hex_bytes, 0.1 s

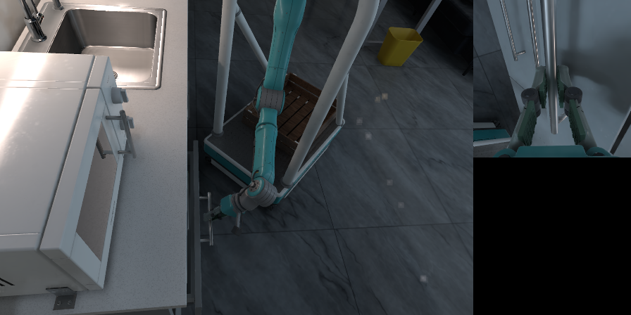R 16 971 447, -66 75 -6, -74 -67 -7, 11. Camera 1629, 9 80 59, 99 -11 0

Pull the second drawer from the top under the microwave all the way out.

80272274F8647FE7FBFFF
